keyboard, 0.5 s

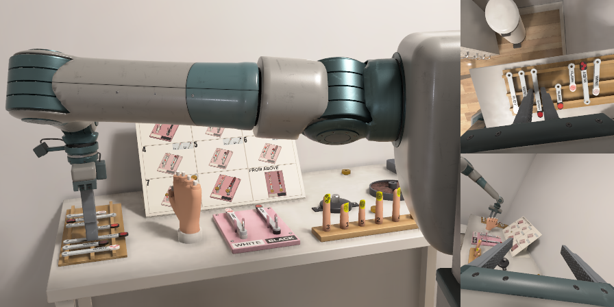R 517 155 1238, -90 7 44, 38 -40 84, 128. L -325 466 1115, 0 100 0, -24 0 97, 20. Camera 498, -1 26 97, 100 4 0

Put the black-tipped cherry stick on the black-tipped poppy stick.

L> f3
